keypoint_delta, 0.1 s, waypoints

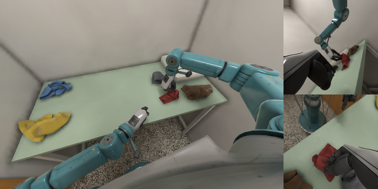R 193 485 423, 57 79 22, -74 61 -28, 1, tips 16 34 126, 24 50 126, 5 51 126. L 27 474 240, 38 74 55, -43 67 -61, 0, tips 21 -44 80, 17 -48 125, 6 -44 75. Base. Head -22 52. Camera 1357, 0 79 61, 100 0 0

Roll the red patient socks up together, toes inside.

R467518479511485511521483513t501526491i496487494m500492496 L500500500501500499502500499t500500500i500500500m499500501 E501500
